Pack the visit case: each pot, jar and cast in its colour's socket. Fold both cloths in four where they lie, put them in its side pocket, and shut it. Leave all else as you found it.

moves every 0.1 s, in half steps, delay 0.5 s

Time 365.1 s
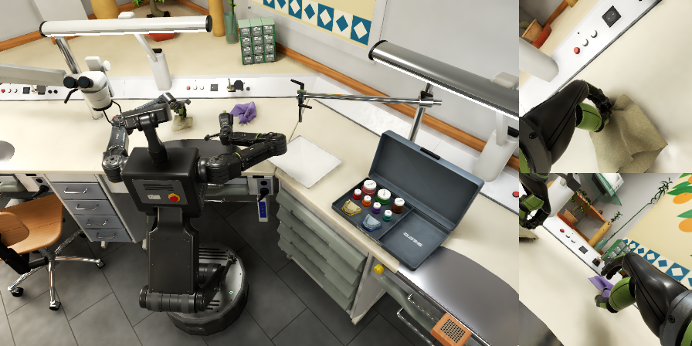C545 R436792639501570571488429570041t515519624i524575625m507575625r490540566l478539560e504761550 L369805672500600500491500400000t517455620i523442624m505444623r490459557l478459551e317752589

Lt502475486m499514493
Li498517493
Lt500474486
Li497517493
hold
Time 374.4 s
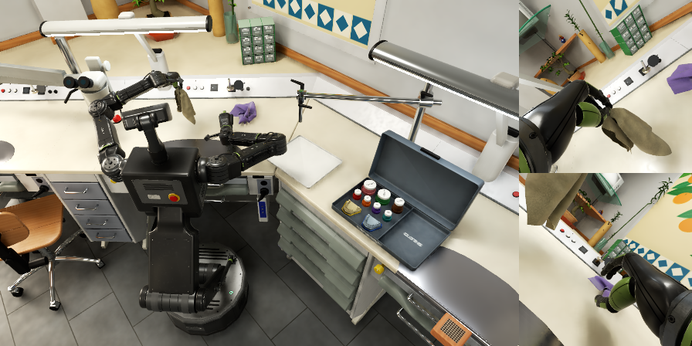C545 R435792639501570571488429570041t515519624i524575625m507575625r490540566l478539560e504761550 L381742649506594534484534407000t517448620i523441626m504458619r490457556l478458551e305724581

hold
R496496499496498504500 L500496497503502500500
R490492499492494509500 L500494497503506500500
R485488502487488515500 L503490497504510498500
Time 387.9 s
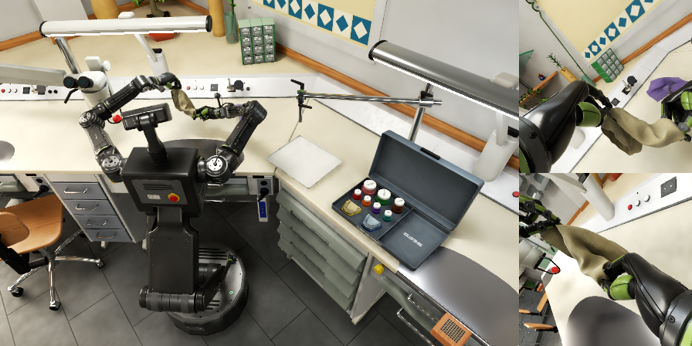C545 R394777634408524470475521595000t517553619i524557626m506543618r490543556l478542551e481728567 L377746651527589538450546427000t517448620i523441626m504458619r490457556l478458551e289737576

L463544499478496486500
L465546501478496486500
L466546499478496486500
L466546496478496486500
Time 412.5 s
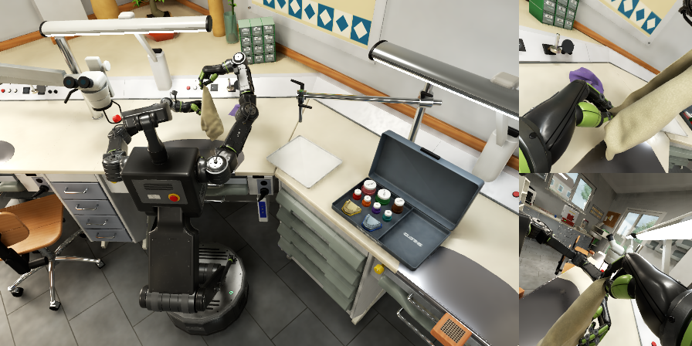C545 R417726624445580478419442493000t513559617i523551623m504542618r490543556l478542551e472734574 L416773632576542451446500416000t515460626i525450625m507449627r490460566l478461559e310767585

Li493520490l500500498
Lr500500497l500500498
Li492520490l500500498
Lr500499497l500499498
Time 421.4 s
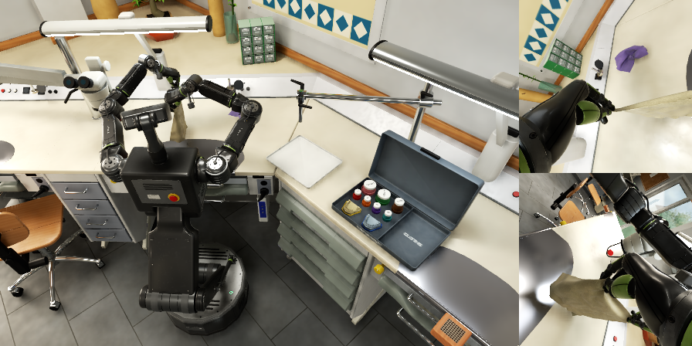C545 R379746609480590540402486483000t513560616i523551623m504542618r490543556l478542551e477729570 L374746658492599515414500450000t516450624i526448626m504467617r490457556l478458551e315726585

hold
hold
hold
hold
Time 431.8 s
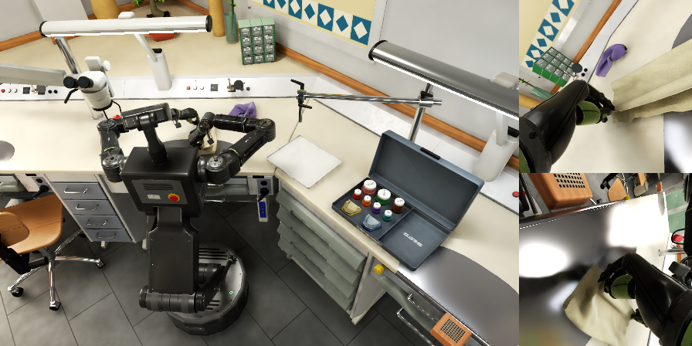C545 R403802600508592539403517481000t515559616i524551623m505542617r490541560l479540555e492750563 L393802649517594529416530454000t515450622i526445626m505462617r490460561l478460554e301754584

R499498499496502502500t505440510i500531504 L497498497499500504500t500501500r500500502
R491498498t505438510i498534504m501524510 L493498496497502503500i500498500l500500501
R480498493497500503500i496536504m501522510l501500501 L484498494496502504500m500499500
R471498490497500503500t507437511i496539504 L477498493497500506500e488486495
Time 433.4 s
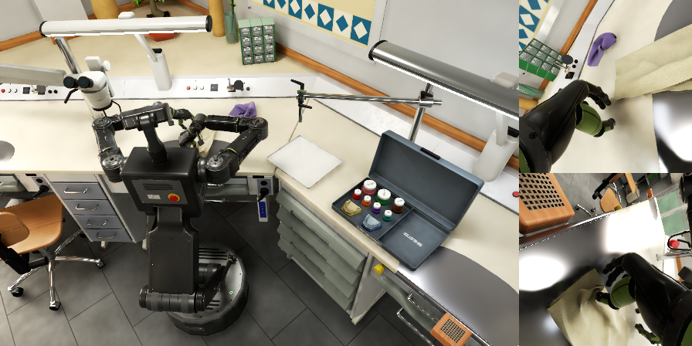C545 R388801596502595532402509481063t521501625i518595625m505563623r490540566l479539560e483752570 L381801646505597522412514455027t515474624i524432625m506432626r490460566l479460559e295749581

hold
hold
hold
R514490499499502501500 L503494494500498500500
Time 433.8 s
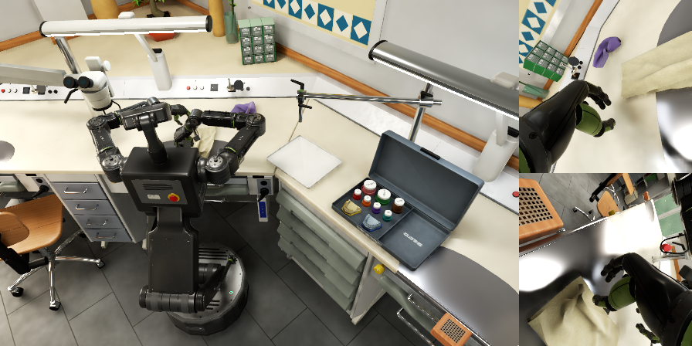C545 R386793595502595532402509481032t516523625i524571626m506568625r490540566l479539560e481747571 L377793645505597522412514455027t515474624i524432625m506432626r490460566l479460559e293746579

R529482504496506504500 L504492493499496501500t500501500i500499500m500499500
R549474509493510507500 L505490491497494500500
R564468509491512510500 L508488491497494500500t500502500i500499500m500499500
R571464510489512512500 L507486490497492500500
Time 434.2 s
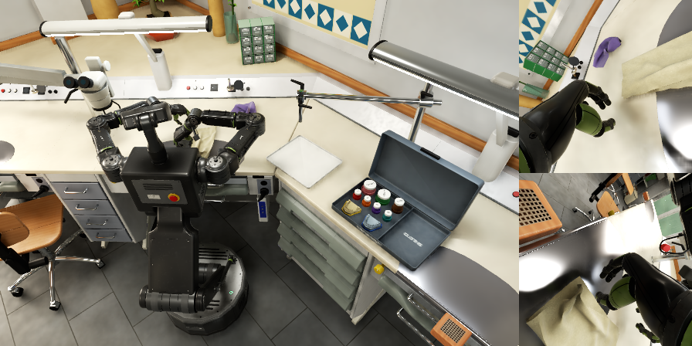C545 R386794595502595532402509481028t515525624i524568625m506568625r490540566l479539560e481747571 L377793645505598522412514455027t515474624i524432625m506432626r490460566l479460559e293746579

R572464513489512512500 L508486488497492500500t500502500i500499500m500499500
R568470520489514512500 L509488487497490500500i500499500
R563476529491518510500e533500466 L510488485497488500500t500503500i500497500m500497500
R560484541492520512500e529502470 L517492481496482499500t500502500e510480504
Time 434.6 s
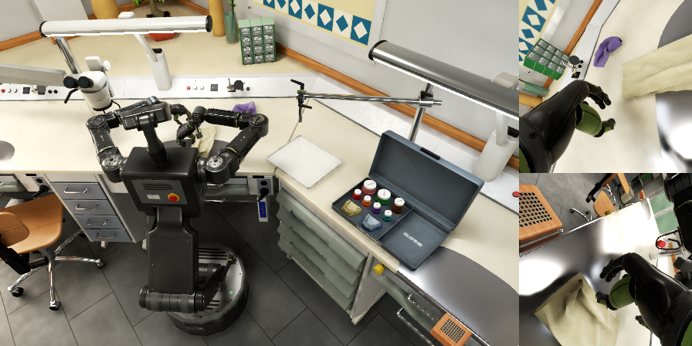C545 R393790597500596528401504486028t515525624i524568625m506568625r490540566l479539560e490748565 L378792644504598520413514452028t515475624i524431625m506431626r490460566l479460559e293745580

R559490548495522512500 L525496474493474499500t500504500i500496500m500496499
R558496549496522513500 L531498471494470500500
R557494551496522513500 L531498471494470500500t500504500i500496500m500496500
R557494551496522513500 L530496473494470497500
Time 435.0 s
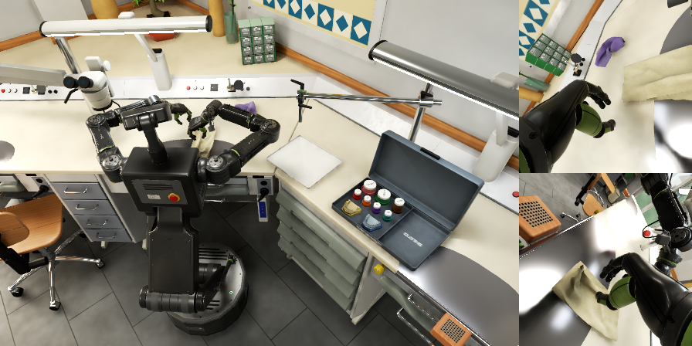C545 R408783601493598521400494496028t515525624i524568625m506568625r490540566l479539560e500749556 L380790642502598518417512446031t515477624i524430625m506430626r490460566l479460559e294743580

R557494551495524512500 L530496473494470497500t500504500i500497500m500496500
R557494551495524512500 L531498471493470499500i500498500
R557494551496522513500 L530498473494470500500t500504500i500496500m500496500
R557494551496522513500e503502497 L528498471494470500500i500497500
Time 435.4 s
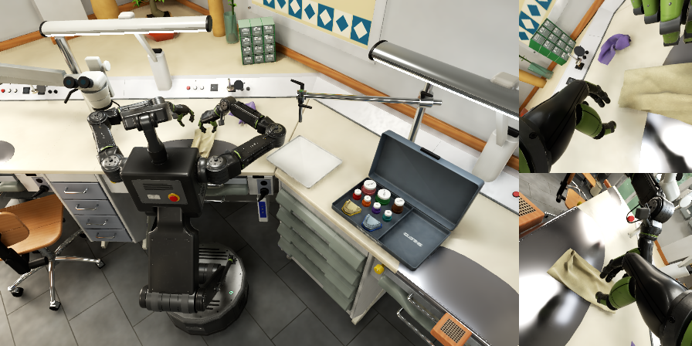C545 R420781611487597519402484512028t515525624i524568625m506568625r490540566l479539560e504751551 L385790637500599514429510431040t515480624i524426625m506426625r490460566l479460559e298739582

R555494549496522513500 L528498471493470499500t501503500i500497500
R555492549496524513500 L527506470493472499500m500499500e543490512
R552494547495522512500 L527512470496476499500i500498500m500498500
R537494536498516509500 L525518472497476497500t500501500i500499500
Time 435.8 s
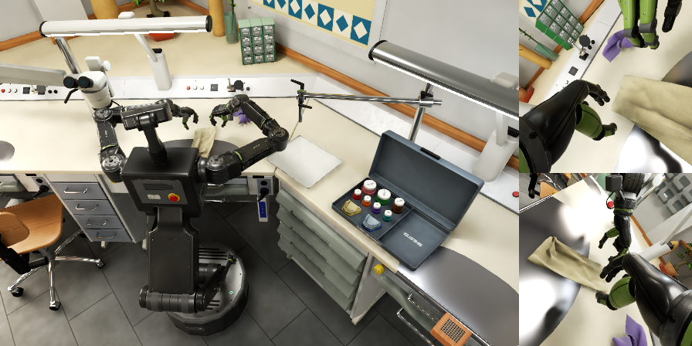C545 R432780622481596518408476529028t515525624i524568625m506568625r490540566l479539560e506753548 L391789631498600509446507416047t515484624i524422625m506422625r490460566l479460559e306737585

R523498523499510504500 L524522470496476496500t500502500i500499500
R510496509500506503500 L524520470496478496500i500499500m500499500
L524518470496480496500
L518512476497484497500
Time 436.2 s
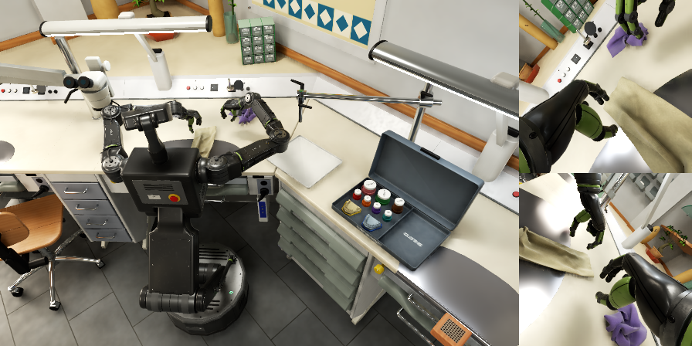C545 R444779634473595518417468545028t515525624i524568625m506568625r490540566l479539560e506754548 L397790625497600504465503406053t515487624i524419625m506419625r490460566l479460559e315735587

L510506485499488499500
L504502493
hold
hold
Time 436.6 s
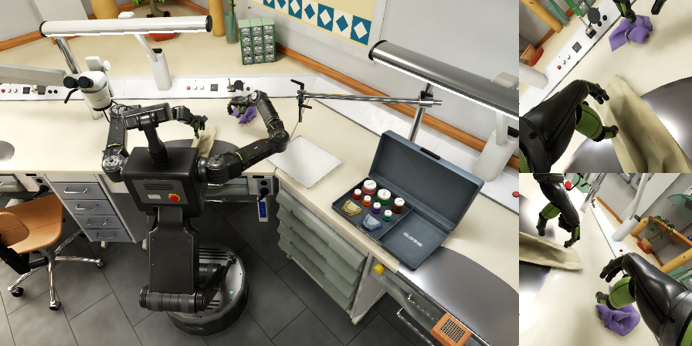C545 R449779638471594519421465551028t515525624i524568625m506568625r490540566l479539560e506754549 L403795619499600501482501402057t515489624i524418625m506418625r490460566l479460559e323738589

hold
hold
hold
R493496499 L496498499
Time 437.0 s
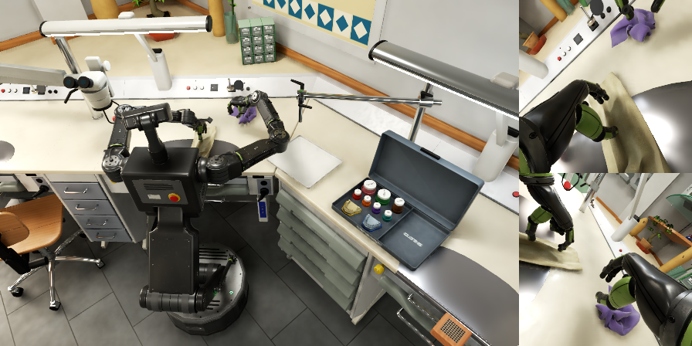C545 R449779638471594519421465551028t515525624i524568625m506568625r490540566l479539560e506754549 L406797616500600500489500401057t515489624i524418625m506417625r490460566l479460559e326738589

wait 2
L499498499
hold
L499500499
L497508500
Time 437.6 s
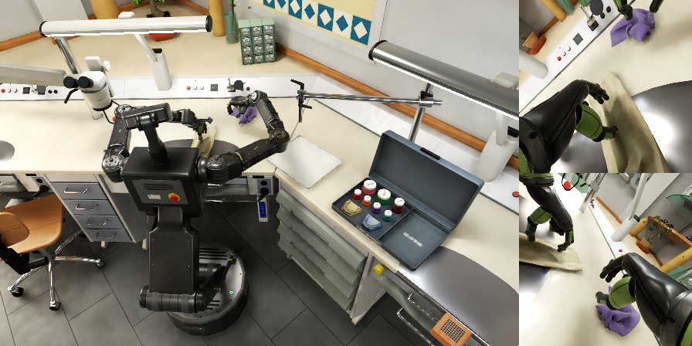C545 R448778638471594519421465551028t515525624i524568625m506568625r490540566l479539560e506754549 L405797616500600500489500401057t515489624i524417625m506417625r490460566l479460559e325738589

L497520500503500500500
L496524502
L497524500
L497518500501500499500
L499512499
L497506500e503498500
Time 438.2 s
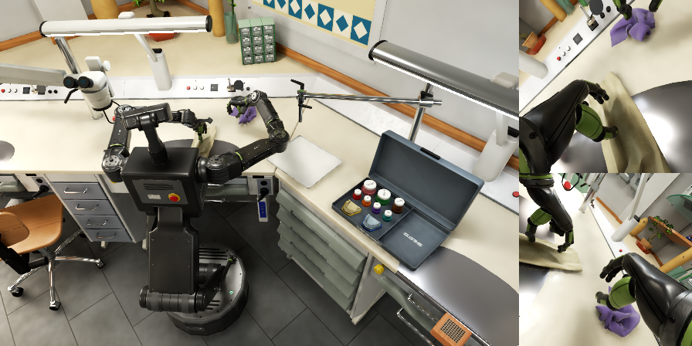C545 R448778638471594519421465551028t515525624i524568625m506568625r490540566l479539560e506754549 L405798617500600500489500401057t515489624i524417625m506417625r490460566l479460559e326740590

L499506499
L499506499
L499506499
hold
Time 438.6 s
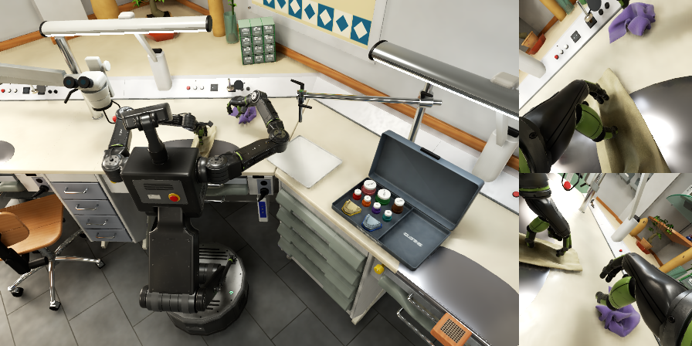C545 R448778639471594519421465551028t515525624i524568625m506568625r490540566l479539560e506754549 L405803617500600501489501401057t515489624i524417625m506417625r490460566l479460559e325743590

L497500497
hold
hold
Lt500498500i500501500
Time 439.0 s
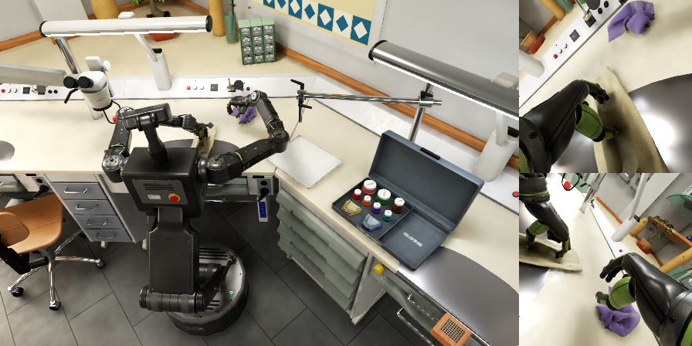C545 R448778638471594519421465551028t515525624i524568625m506568625r490540566l479539560e506754549 L405805617500600501488501401057t515489624i524417625m506417625r490460566l479460559e326743590

Lm500501500
hold
Lt500491500i500504500m500504500r500500499
Lt501484499i499507500m500507499r500500497l500500497
Lt501482497i499509499m500509498l501500497
Lt500488498i500507499m500507499r500500497
L499500499t500496500i500505500r500500497l501499498
Lt499502501m500502501l500500498
Lt500503501i500501500m500500501
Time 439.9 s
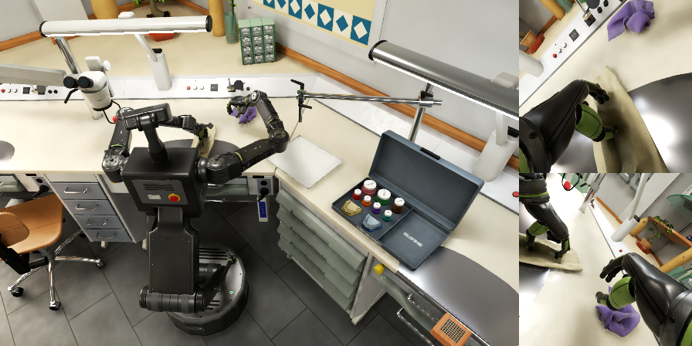C545 R448778638471594519421465551028t515525624i524568625m506568625r490540566l479539560e506754549 L405805617501600501488501401050t515485624i524420625m506420625r490460565l479460559e326743590

Lt500506501i500498500m500498501r500500502l501500501
Lt500509501i501495500m500496500l500500502
Lt499510501m500495500r500500502
Lt499509501i500496501m500496501r500500502l500500502
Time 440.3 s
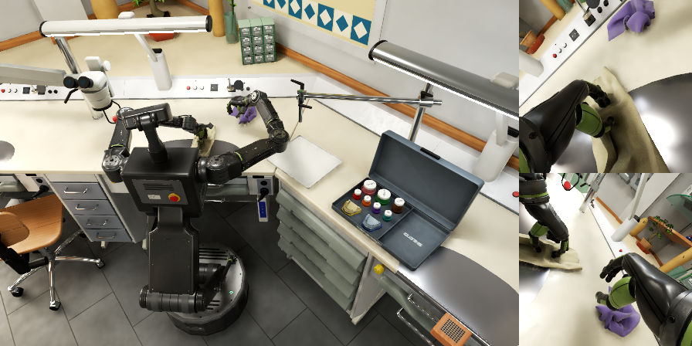C545 R448778639471594519421465551028t515525624i524568625m506568625r490540566l479539560e506754549 L405806617501600501489502401028t516471623i523429625m506428624r490460561l479460555e326743590

Lt500507501r500500502l500500502
Lt500503501i500501500m500502500r500500502
Lt500500501m500501500r500500502l500501502
Lt501493499i500503499m500502499r499500500l500501501
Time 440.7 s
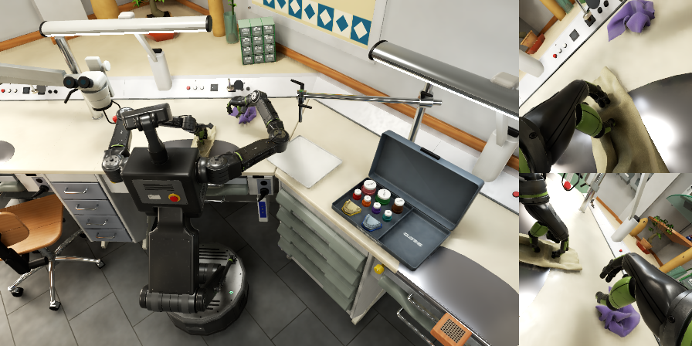C545 R448778638471594519421465551028t515525624i524568625m506568625r490540566l479539560e506754549 L405806617501600501489501401037t515477624i524426625m506426625r490460563l479460556e326743590

Lt501489498i500505499m500504499r500500497l500500498
Lt502483496i499507499m500507498l501500497
Lt502482496i499509499m500509498r500500497l501499497
Lt501489498m500506499r500500497l501499498
Lt500498500i500503500l501499498
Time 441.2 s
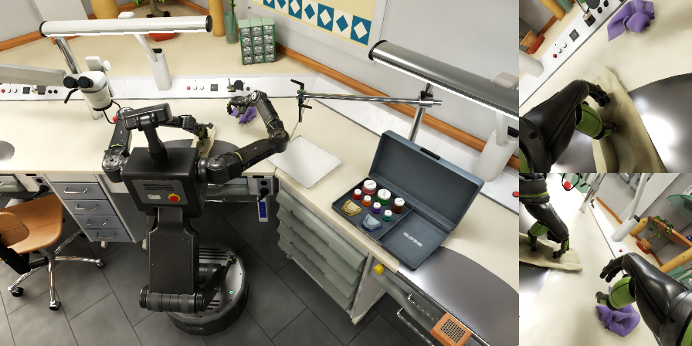C545 R448778638471594519421465551028t515525624i524568625m506568625r490540566l479539560e506754549 L405805617501600501489501401042t515481625i524425625m506424625r490460566l478461559e326743590

Lt499503502m500501501r500500497l500500498
Lt499504502m500500501l500500498
Lt499505502i501499501m500499501r499500500l501500500
Lt499507502m500499501r500499504l500500502
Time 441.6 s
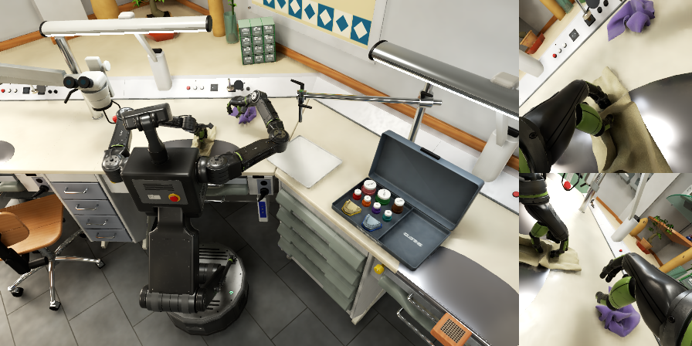C545 R448778639471594519421465551028t515525624i524568625m506568625r490540566l479539560e506754549 L405806617501600501489501401013t517462621i523434624m506434623r490460562l479460556e326743590

Lt499508502i501498501m500499501r500500504l500501506
Lt500503501m500498501r500500506
Lt500497500i500501500m500501500r500500503
Lt501492498i499503499m500503499r500499499l500500498
Lt501492498m500504499r500500497l501500497
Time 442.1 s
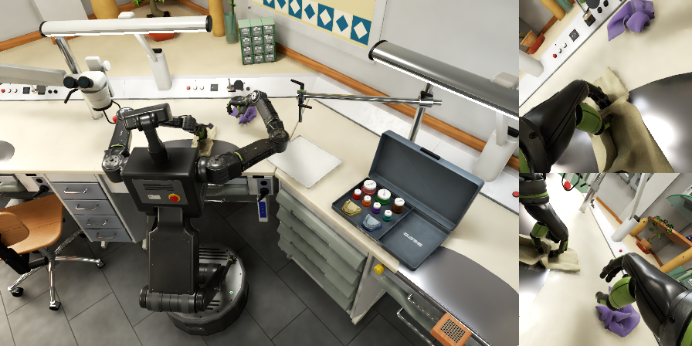C545 R448778638471594519421465551028t515525624i524568625m506568625r490540566l479539560e506754549 L405806617501600501489501401018t516467623i523435625m506434624r490460560l479460554e326743590

Lt501493498i499503499m500504499r500500497
Lt501490497i500505499m500505498r500500497l501499498
Lt501486495i499508498m500507497r500500497l500500498
Lt502482492i499510497m499509496r500500497l500500498
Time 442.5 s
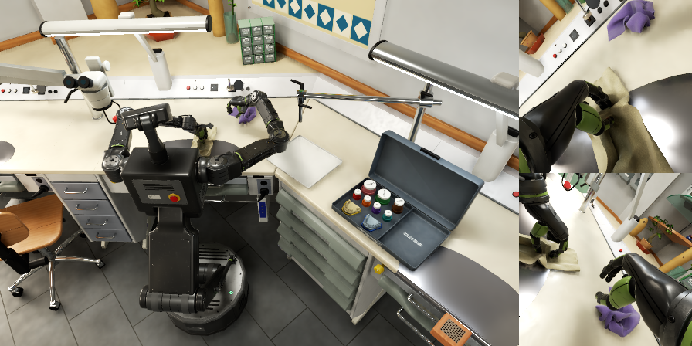C545 R448778638471594519421465551028t515525624i524568625m506568625r490540566l479539560e506754549 L405806617501600501489501401019t515468624i524434625m506433625r490460565l479461559e326743590

Lt502483492i499510497m499509497r500500497l500500498
Li499511497l500499498
Lt502482491i498512496m500507498r500499498l500499498
Lt502481490i498514495m500508497
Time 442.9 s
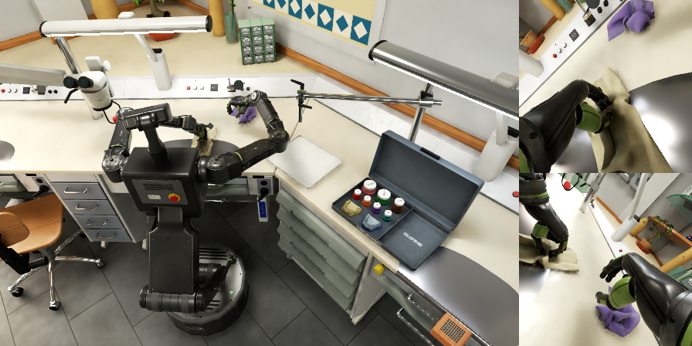C545 R448778638471594519421465551028t515525624i524568625m506568625r490540566l479539560e506754549 L405806617501600501489501401003t517457621i523439624m506439623r490460561l479460556e326743590

Lt502480490r499499499l500499499
Lt502479489i498515495m500509496r499499499l500499499
Lt502478488i497516494m500509496
Lt502477488i497517494r500499499
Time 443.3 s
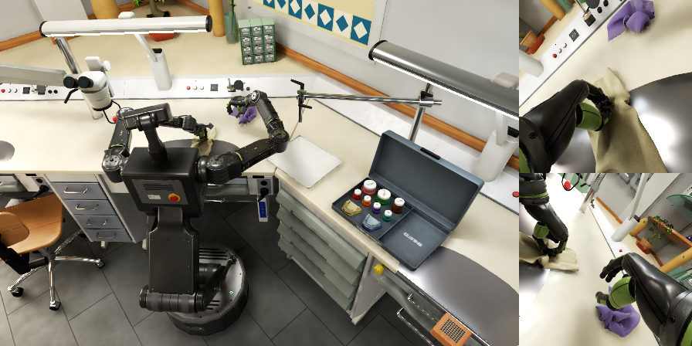C545 R448778638471594519421465551028t515525624i524568625m506568625r490540566l479539560e506754549 L405806617501600501489501401000t517453620i523441624m505445622r490459558l479460553e326743590

Lt502476487m499510495r500498499
hold
Li496518493m499511495
Lt502476486
Lt502475486m501509495
Li497519493
hold
